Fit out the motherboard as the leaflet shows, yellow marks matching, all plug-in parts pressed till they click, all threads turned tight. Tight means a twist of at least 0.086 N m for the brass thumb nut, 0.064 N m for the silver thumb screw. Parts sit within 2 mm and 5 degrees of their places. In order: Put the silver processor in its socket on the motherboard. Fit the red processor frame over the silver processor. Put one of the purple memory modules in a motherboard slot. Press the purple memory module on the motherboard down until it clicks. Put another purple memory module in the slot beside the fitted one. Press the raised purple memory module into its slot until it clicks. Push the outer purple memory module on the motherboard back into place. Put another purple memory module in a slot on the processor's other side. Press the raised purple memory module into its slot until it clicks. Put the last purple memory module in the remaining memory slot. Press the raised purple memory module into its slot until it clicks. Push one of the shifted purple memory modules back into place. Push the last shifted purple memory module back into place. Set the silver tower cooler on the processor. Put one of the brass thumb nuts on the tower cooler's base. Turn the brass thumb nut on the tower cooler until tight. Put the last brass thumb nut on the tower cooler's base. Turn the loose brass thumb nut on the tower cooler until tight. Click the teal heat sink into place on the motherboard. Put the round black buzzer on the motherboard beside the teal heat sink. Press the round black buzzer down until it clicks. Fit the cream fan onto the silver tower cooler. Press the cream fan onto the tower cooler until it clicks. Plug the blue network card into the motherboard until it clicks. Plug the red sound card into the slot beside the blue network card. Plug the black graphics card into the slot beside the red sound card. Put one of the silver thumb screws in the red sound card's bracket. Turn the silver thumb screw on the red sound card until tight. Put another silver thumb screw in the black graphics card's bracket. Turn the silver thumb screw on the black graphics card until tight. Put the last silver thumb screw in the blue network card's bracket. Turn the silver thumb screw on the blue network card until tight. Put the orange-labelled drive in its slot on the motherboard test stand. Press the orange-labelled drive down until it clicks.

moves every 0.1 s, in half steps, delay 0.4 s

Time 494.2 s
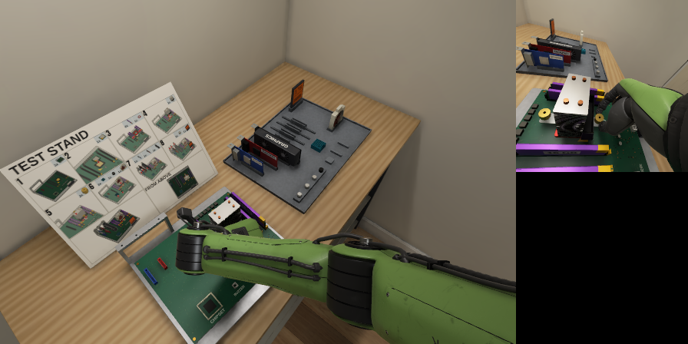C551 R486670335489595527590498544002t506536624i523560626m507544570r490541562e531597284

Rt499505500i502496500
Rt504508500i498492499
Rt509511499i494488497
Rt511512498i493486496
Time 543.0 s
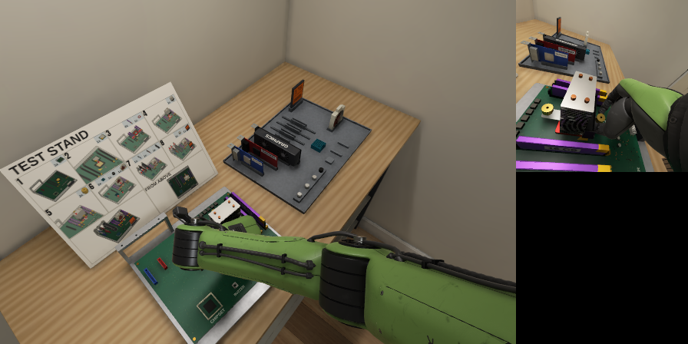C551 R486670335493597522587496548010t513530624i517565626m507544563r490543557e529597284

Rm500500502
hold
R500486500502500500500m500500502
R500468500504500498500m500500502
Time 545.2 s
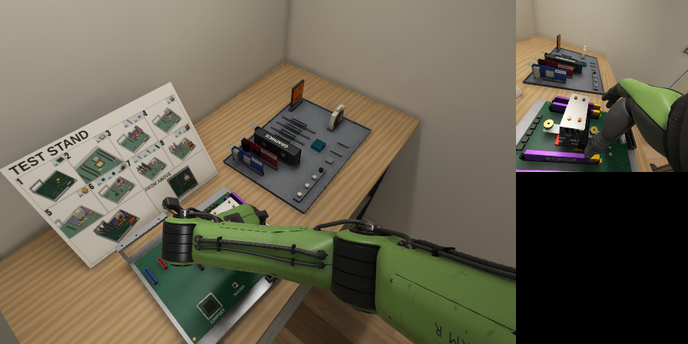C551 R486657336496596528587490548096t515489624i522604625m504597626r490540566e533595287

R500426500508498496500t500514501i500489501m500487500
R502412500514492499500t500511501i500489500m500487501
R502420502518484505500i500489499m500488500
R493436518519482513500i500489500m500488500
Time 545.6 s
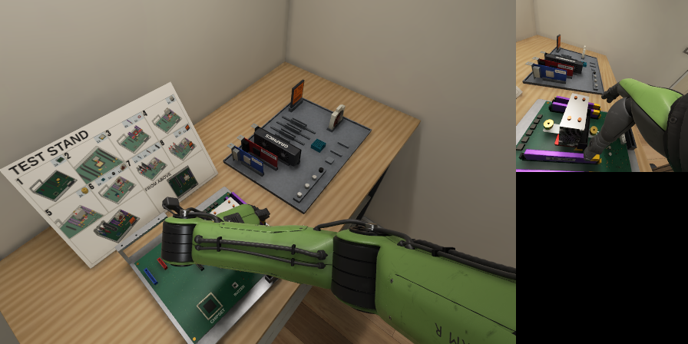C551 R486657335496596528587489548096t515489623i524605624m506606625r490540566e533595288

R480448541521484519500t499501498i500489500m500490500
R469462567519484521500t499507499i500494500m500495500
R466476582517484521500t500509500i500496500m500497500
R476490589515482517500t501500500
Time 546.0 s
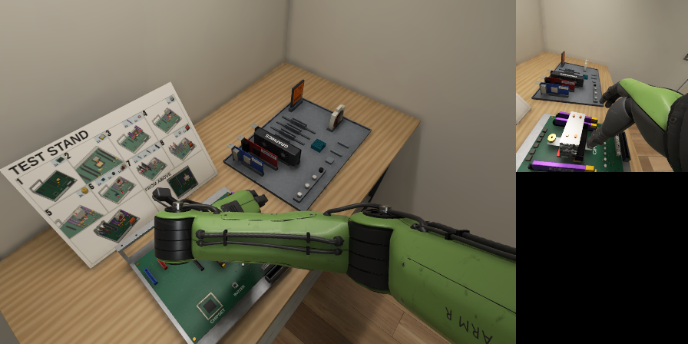C551 R485640336494593536584485552069t516505626i524589625m506588626r490540566e539591293

R488500590513480515500t501510499i499493499m500493498r500500499
R500508586512478511500t500504500i500499500m500499500r500500501
R510514581510476506500i500501500m500502500r500500501
R518518575508474502500
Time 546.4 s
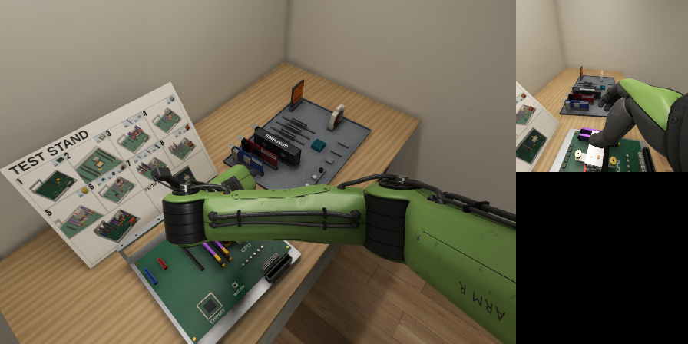C551 R479632349476585547579489560054t515510625i524579625m506579625r490540566e542584300

R525520571506474498500
R533520568504474496500i500501500
R539520564504474496500
R545520558502474494500
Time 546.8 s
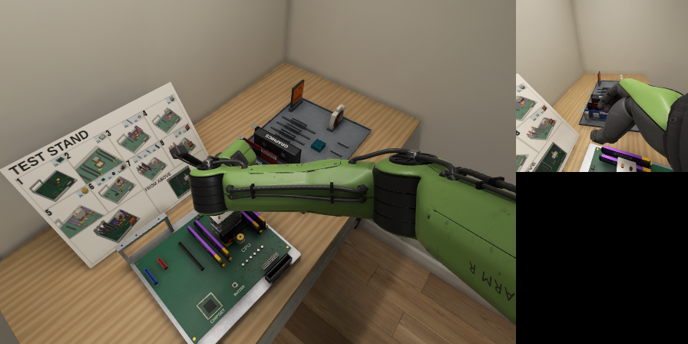C551 R478633367462579549569489571047t515515625i524577625m506577625r490540566e546578305

R549518554502474492500
R554516549500474490500
R558514545498474490500
R562510541498474490500
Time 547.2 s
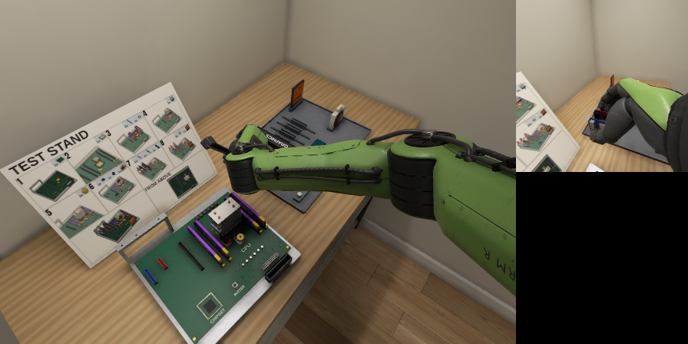C551 R483637382455577544554485583049t515515625i524578625m506579625r490540566e551573309

R566504539499474488500
R568502533497474486500
R571498529495472486500
R573494524495472486500
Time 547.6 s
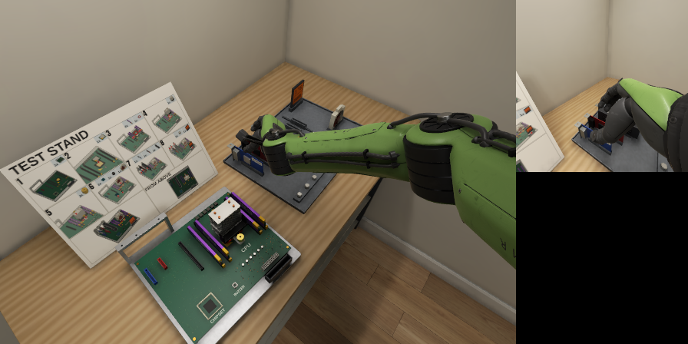C551 R494641392452580535536482591049t515515625i524578625m506579625r490540566e555568311

R575490520495474486500
R577484516493474484500
R578478512493474484500
R578472508491474484500
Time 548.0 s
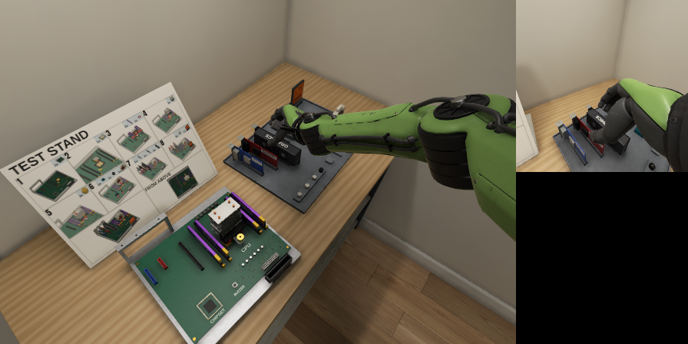C551 R509642399454586523515482597049t515515625i524578625m506579625r490540566e559563313

R578466504491474484500
R578460498489474483500
R576456494489476481500
R575450490487476481500
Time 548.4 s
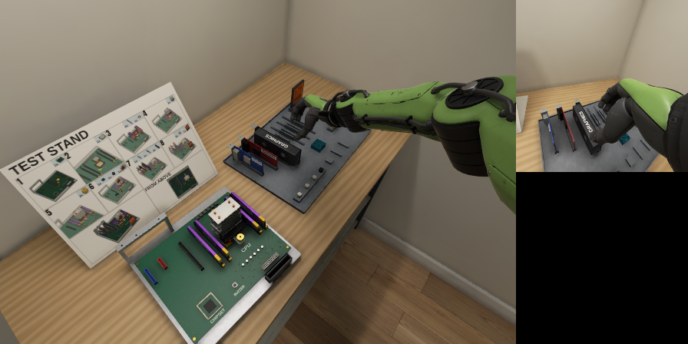C551 R526639402461591511494486599049t515515625i524578625m506579625r490540566e562559314

R573444486487476481500
R569438481485476481500
R565434477485476481500
R561430473483476481500
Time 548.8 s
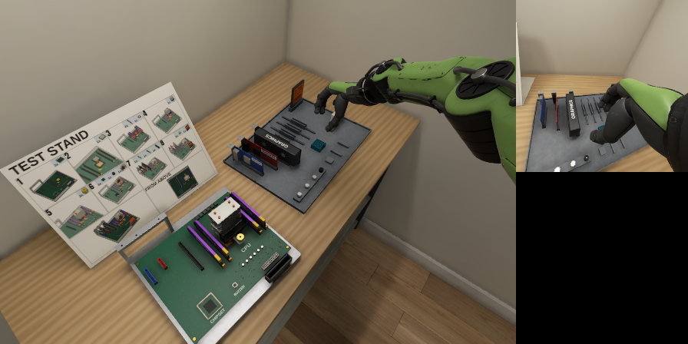C551 R543631402472596497474495596049t515515625i524578625m506579625r490540566e565554316

R556428469483478481500
R537448478489486487500
R515478489
hold
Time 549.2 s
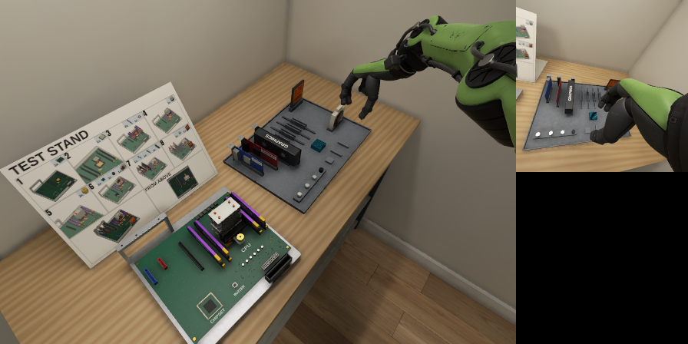C551 R558618398487598483458510590049t515515625i524578625m506579625r490540566e566549317

hold
hold
R500500498500500500500 B500500504
B499500514
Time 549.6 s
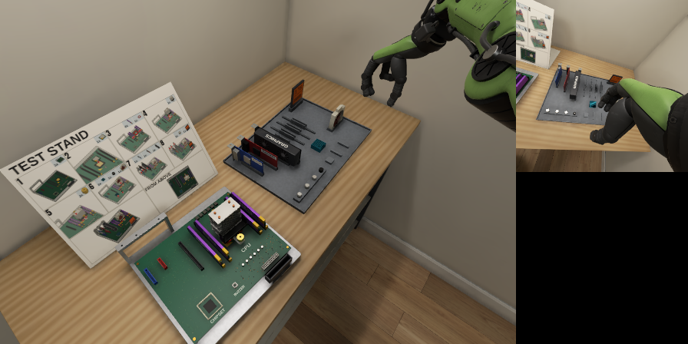C551 R567608394498597475450521584049t515515625i524578625m506579625r490540566e567546317

B498500527
R494498500 B497500539
B497500549
B497500558
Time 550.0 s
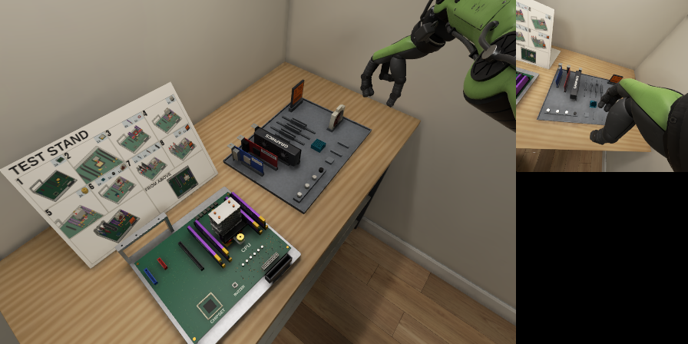C551 R566608394498597475449521584049t515515625i524578625m506579625r490540566e567546317

R496500498 B496500566
B495500572
B495500576
B495500579
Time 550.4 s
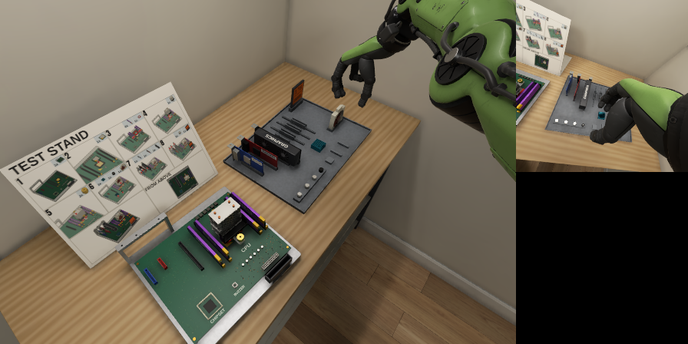C551 R546608393501597474441521578049t515515625i524578625m506579625r490540566e554546317

B495500579
B495500579
B495500576
B495500571
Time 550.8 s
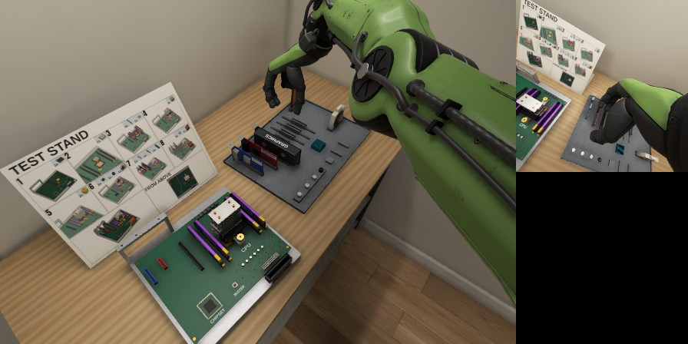C551 R507608384506597475426521564049t515515625i524578625m506579625r490540566e531546312

B496500564
B497500556
B497500546
R502500500 B498500535
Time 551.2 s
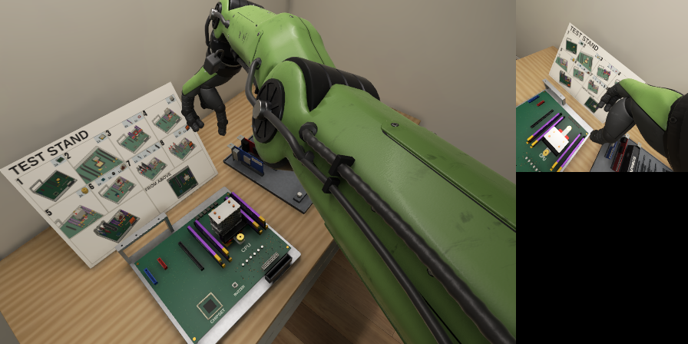C551 R467608365512597477413521545049t515515625i524578625m506579625r490540566e507546300

R504498502 B498500523
B499500511
R504500502 B496500501
R504500502 B489500495
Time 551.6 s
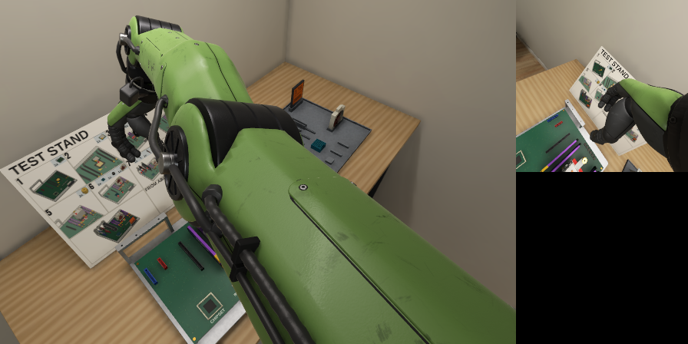C551 R441608346516597480407521530049t515515625i524578625m506579625r490540566e491546289

B478500490
B466500487
B456501483
B449501480
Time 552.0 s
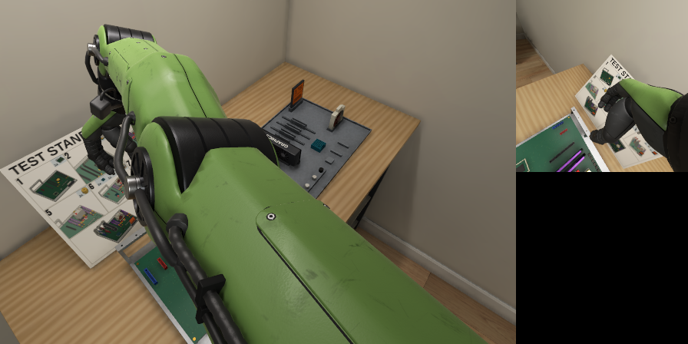C551 R435608341516597481406521526049t515515625i524578625m506579625r490540566e488546286

B443501478
B437501476
R502498498 B433501473
B431502473
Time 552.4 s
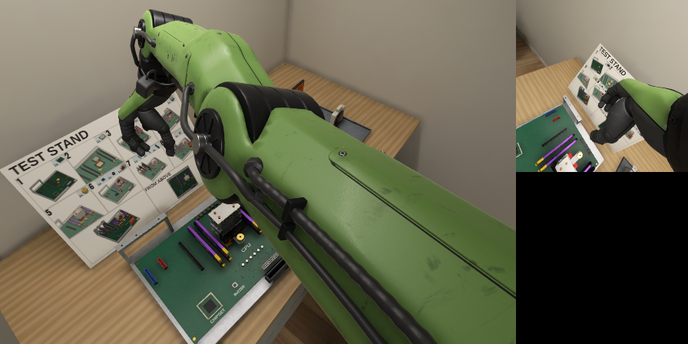C551 R447608352516597480407521529049t515515625i524578625m506579625r490540566e501546298

B431502472
B433502474
B438501477
B443501478
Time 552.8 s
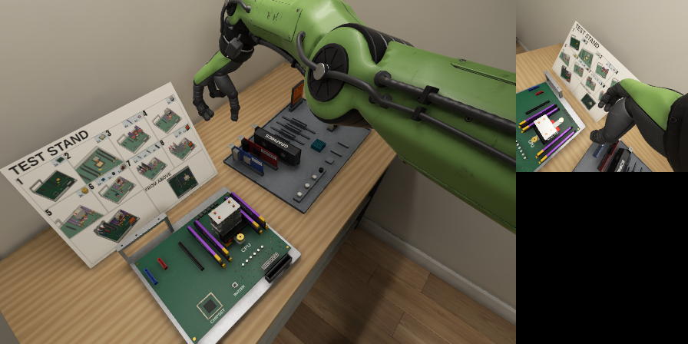C551 R481608381514597479409521536049t515515625i524578625m506579625r490540566e528546321

B450501480
B458501483
R496500498 B468500488
B479500492
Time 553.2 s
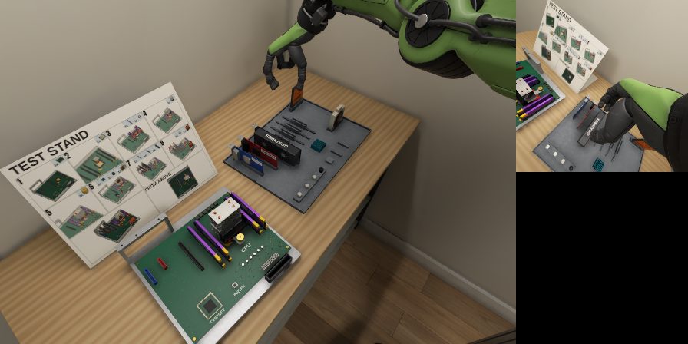C551 R518608408512597477412521543049t515515625i524578625m506579625r490540566e559546343

B490500495
hold
hold
hold
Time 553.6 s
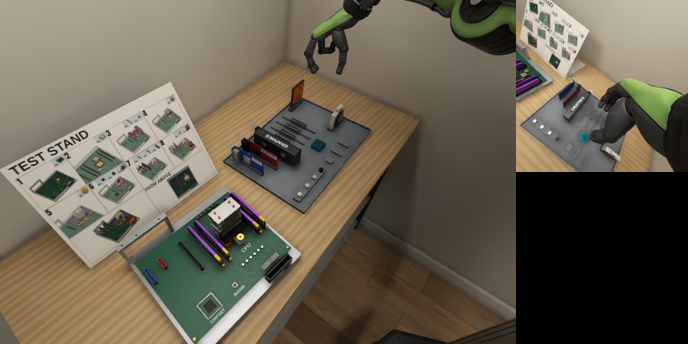C551 R542608423511597477414521547049t515515625i524578625m506579625r490540566e579546356

hold
hold
R500504500
R498516498e500516500
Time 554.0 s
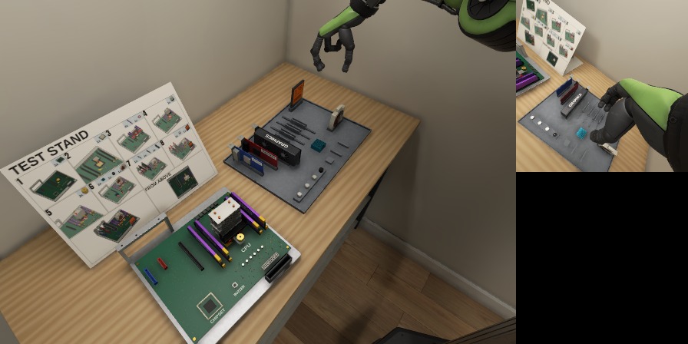C551 R544608424511597477415521548049t515515625i524578625m506579625r490540566e582546358

R498530498e500534500
R500544500e500544500
R500552502e502544500
R502552500e502544500
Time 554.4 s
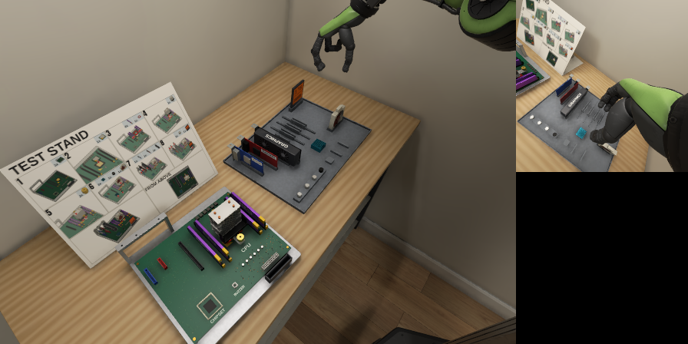C551 R545608425511597477415521548049t515515625i524578625m506579625r490540566e582546358

R502548500e502544500
R500542500e500544500
R500542500e500544500
R500542500e500544500
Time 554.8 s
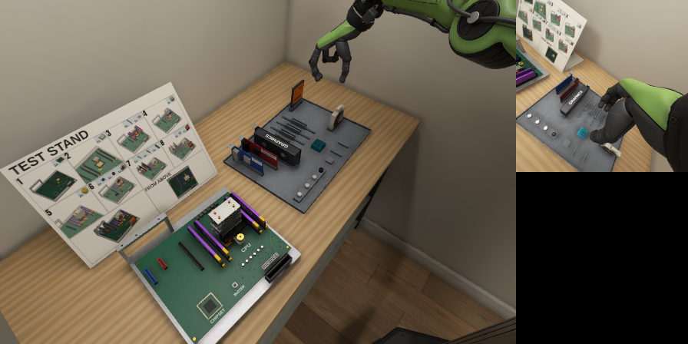C551 R544617425511597477415521548049t515515625i524578625m506579625r490540566e582555358

R500546500e500544500
R500544500e500544500
R500540500e500544500
R500532500e498542500
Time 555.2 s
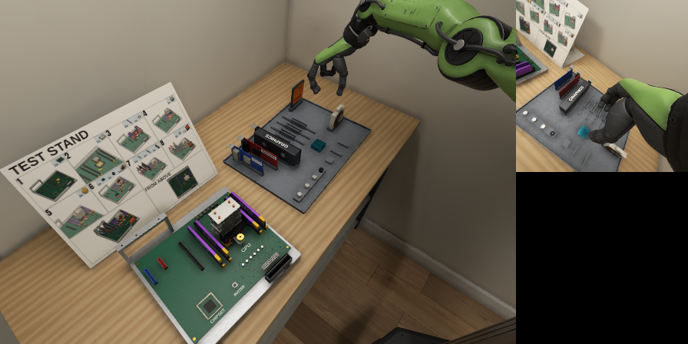C551 R545627424511597477415521548049t515515625i524578625m506579625r490540566e583564358

R500522500e498530500
hold
R500500498
R500498498
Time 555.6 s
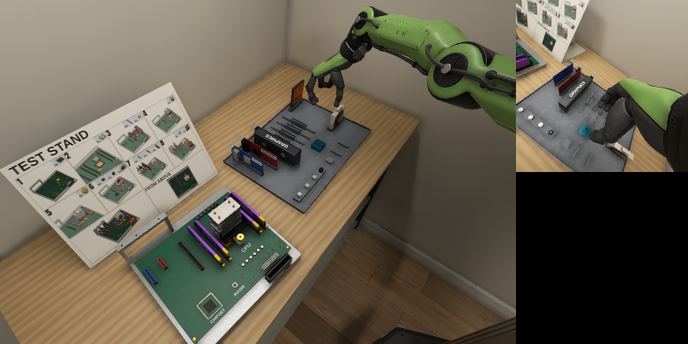C551 R545637425511597477415521548049t515515625i524578625m506579625r490540566e583574358

hold
hold
R506538502500506504500
R512576503502512506500
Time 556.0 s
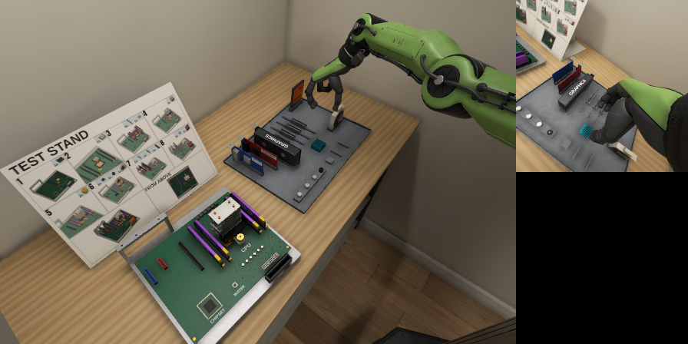C551 R545639425511597477415521548049t515515625i524578625m506579625r490540566e582578358

R512588501506512502500
R504580500510508498500
R500574498514508499500
R500570496516508501500
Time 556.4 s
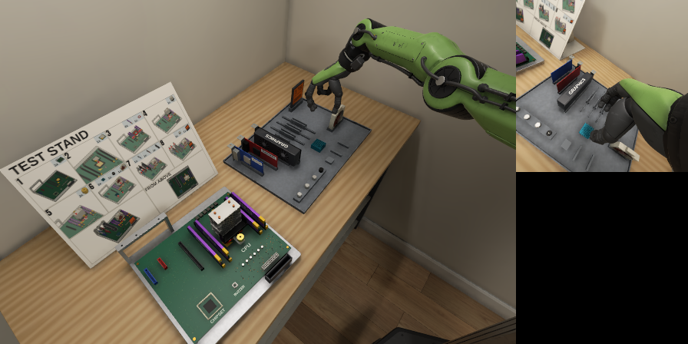C551 R545644425509597477416519551049t515515625i524578625m506579625r490540566e583578358

R500568496518506503500
R502566496518504505500
R502542498512504505500
R500516500
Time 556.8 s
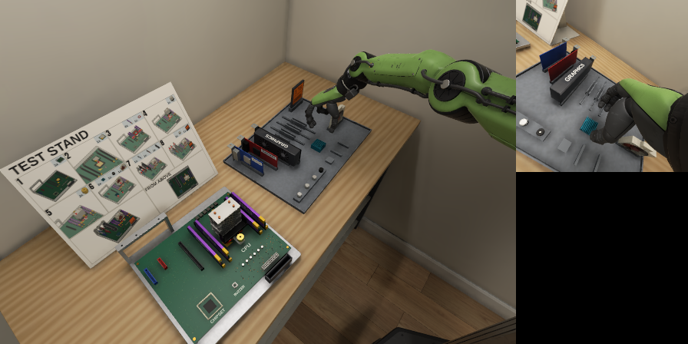C551 R546661425507598484420515558049t515515625i524578625m506579625r490540566e587581359

R500502500502500500500
hold
hold
R500508500502500504500
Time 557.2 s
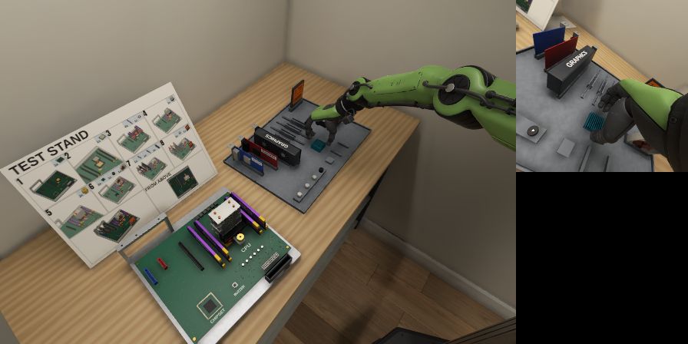C551 R546672424504600494422507562049t515515625i524578625m506579625r490540566e590584359

R502520500502500508500
R502522500504502508500
R502518498506502502500
R500514498506500500500
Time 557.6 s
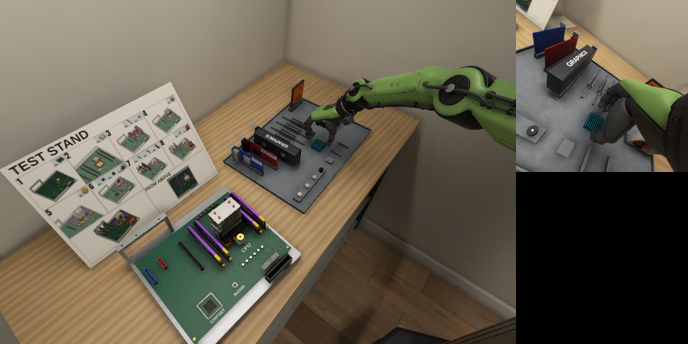C551 R546673424504600494421507561049t515515625i524578625m506579625r490540566e590584359

R500512498506500500500
R500510498
R500506498502500500500
hold
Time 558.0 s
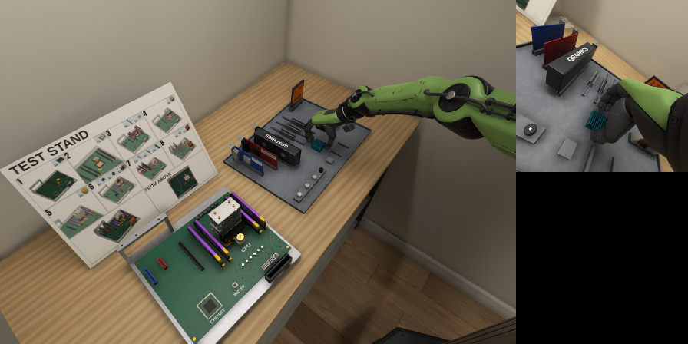C551 R546677424500600497422502562049t515515625i524578625m506579625r490540566e592588358

hold
R500500500t500504499i500496500m500496500
Rt500505499i500495500
Rt500505500m500496500
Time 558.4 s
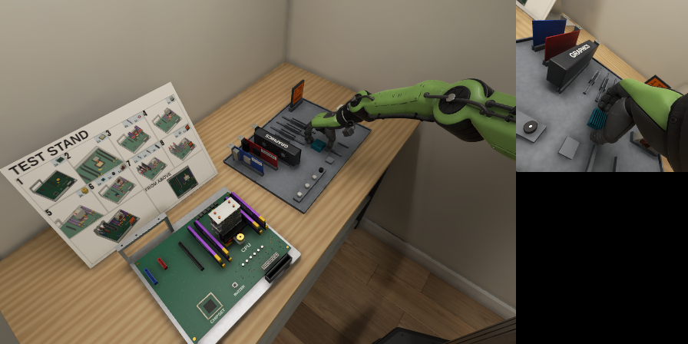C551 R546679424500600500422500562049t515515625i524578625m506579625r490540566e592589357

Rt500504500i500496500m500496500
Ri500496500m500496500
Rt500504500i500496500m500496500
Ri500496500m500496500
Rt500499500i500501500m500496500
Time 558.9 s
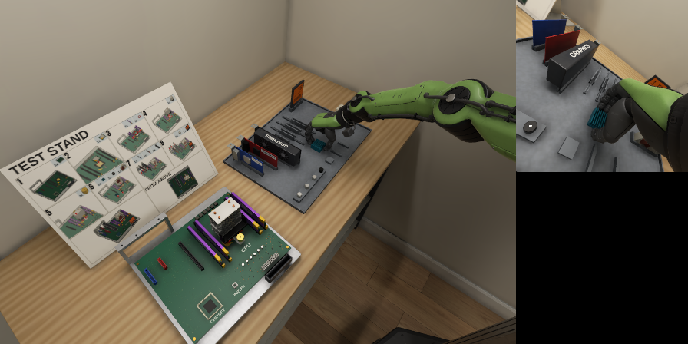C551 R546679424500600500422500562040t515519624i524574625m506575625r490540566e592590357

Rt500507498i500497499m500497499r500500499
Rt502524493i499489497m499491496r500500497
Rt504538486i498482495m499484494
Rt504540484i497480494m499482492r500500497
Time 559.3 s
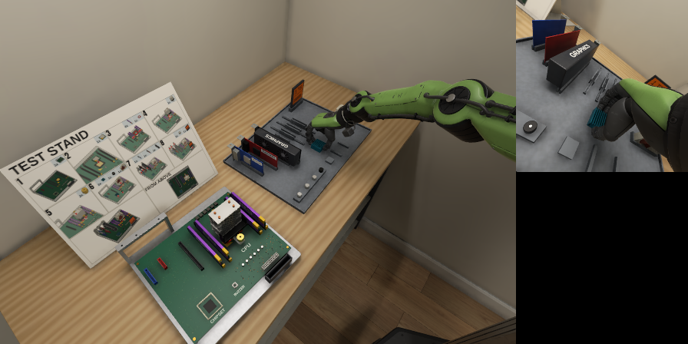C551 R546679424500600500422500562034t515522624i524570625m506571625r490540566e592590357

Ri497479493m500481492r500500497
Ri498478493m500480492
Rr500500497
hold
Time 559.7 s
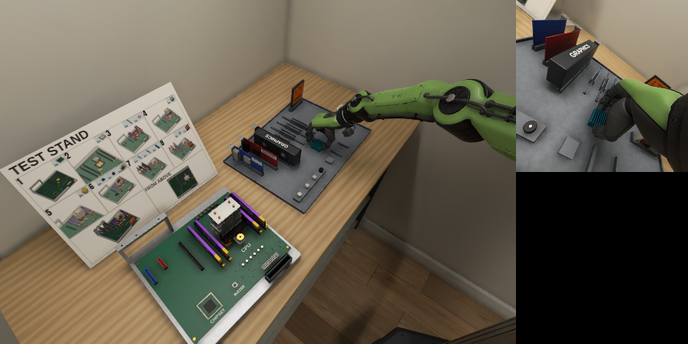C551 R546679424500600500422500562030t516525624i524570625m506569625r490540564e592590357

Ri497480493m498481492r500501497
R500498500
R500490500e500488500
R500476500r500501498e500474500
